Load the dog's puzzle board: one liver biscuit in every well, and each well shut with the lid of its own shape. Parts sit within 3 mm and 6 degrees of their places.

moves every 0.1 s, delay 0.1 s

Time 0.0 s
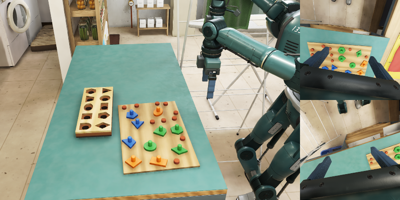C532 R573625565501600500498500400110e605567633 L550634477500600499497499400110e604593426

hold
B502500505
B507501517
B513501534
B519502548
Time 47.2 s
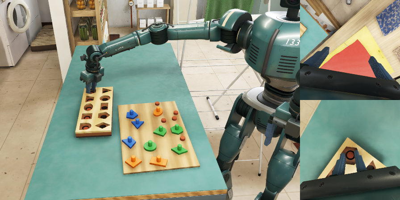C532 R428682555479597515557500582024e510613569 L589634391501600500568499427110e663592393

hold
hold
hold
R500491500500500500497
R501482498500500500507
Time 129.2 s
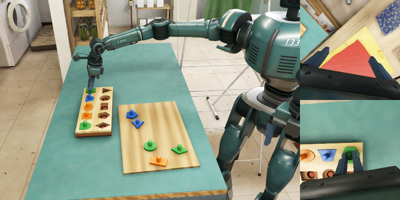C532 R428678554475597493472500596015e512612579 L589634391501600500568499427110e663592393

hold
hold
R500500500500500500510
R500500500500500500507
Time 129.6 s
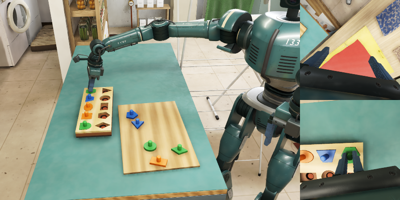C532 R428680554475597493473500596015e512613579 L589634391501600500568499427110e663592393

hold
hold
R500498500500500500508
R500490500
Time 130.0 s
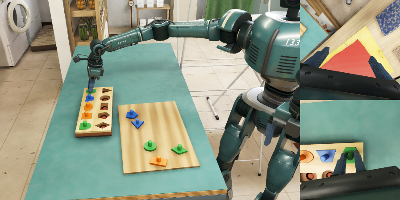C532 R428680554475597493473500596022e512613579 L589634391501600500568499427110e663592393

R502481498
R512481488500499500500
R524485476
R534492467
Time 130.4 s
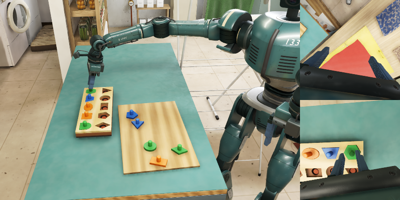C532 R430673552475597493472500596030e513610582 L589634391501600500568499427110e663592393

R539497462
R540500460500499500500e503495508
R542501459
R542500459500499500500
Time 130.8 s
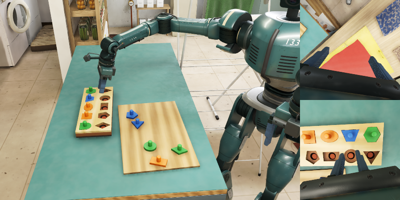C532 R446671536475597493472500596030e516608589 L589634391501600500568499427110e663592393

R541501459
R540501459
R542500459500499499500
R542500459
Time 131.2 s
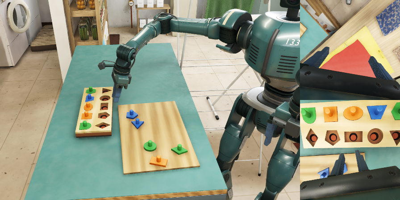C532 R465671518475597493471499596030e515608586 L589634391501600500568499427110e663592393

R542500459500499500500e491500477
R542501459e491499475
R540500460e491500470
R542500459499499499500
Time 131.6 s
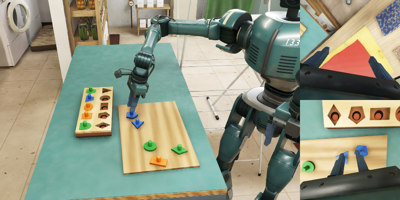C532 R483671500475597493470499595030e511608577 L589634391501600500568499427110e663592393

R541500459
R541501460500499500500
R542501460
R542500460e500501453
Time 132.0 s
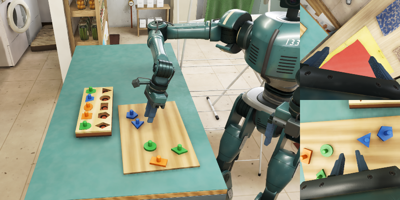C532 R502671482476597492468499595030e508610560 L589634391501600500568499427110e663592393

R541500460
R538501463499499500500
R535504466
R527509474
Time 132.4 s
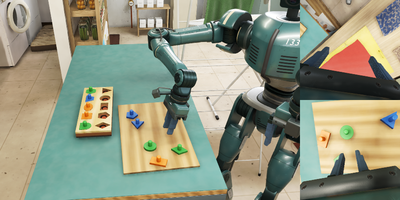C532 R519672464475597492468499595030e509611540 L589634391501600500568499427110e663592393

R518513482
R510513491
R503510497
R501505500500499500500
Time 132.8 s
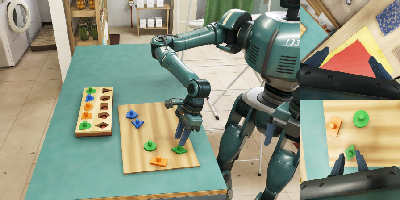C532 R528676456475597492467500595030e512615529 L589634391501600500568499427110e663592393

hold
R500500500
hold
R499501500
R499506500
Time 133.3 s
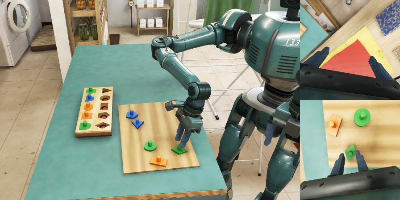C532 R528678456475597492467500594030e512615529 L589634391501600500568499427110e663592393

R498512500
R499513500
R500510500
R500507500
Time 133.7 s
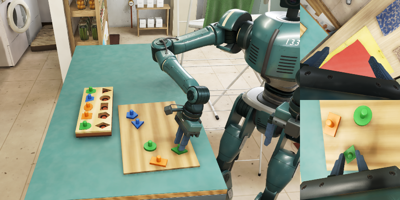C532 R528682456476597492467500594030e512617529 L589634391501600500568499427110e663592393

R500505500
hold
hold
R500500500500500500482
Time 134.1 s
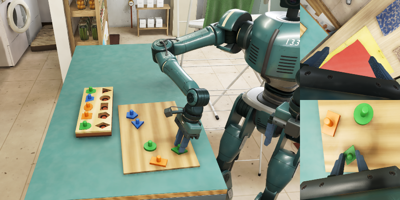C532 R528684456476597492467500594030e513618529 L589634391501600500568499427110e663592393

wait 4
R500500500500500500496
hold
hold
R499490500
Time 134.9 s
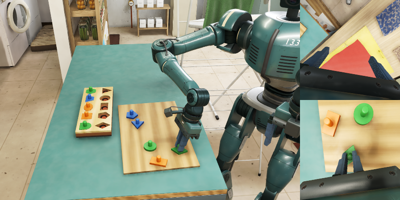C532 R528684456476597492467500594014e513618529 L589634391501600500568499427110e663592393

R497480501
R487475505500499500500
R476476510500498499500e492483519
R463483515500496499500
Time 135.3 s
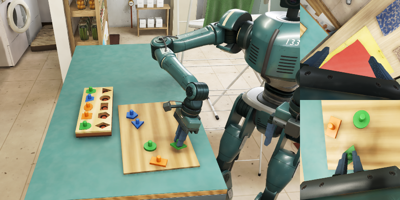C532 R525677456475597491466500594014e511615531 L589634391501600500568499427110e663592393

R454492518500495500500
R451497519500495500500
R450499520500496500500
R451500520500496501500
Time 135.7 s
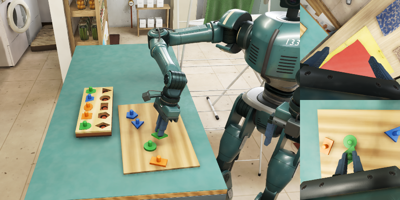C532 R506672464477597490460500592014e508611544 L589634391501600500568499427110e663592393

R450501520500495501500
R451501519500495500500
R451500520500495500500
R452500520500495500500
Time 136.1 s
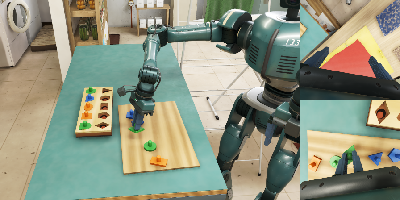C532 R484672473478597488453500589014e508611554 L589634391501600500568499427110e663592393

R452500519500495500500
R456500517500495500500
R459501517501496501500
R467502514500496501500
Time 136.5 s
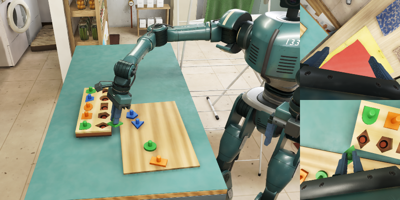C532 R463672481479597486447501585014e508611556 L589634391501600500568499427110e663592393

R476503510500497500500
R486504506
R494505502500499500500
R498504500
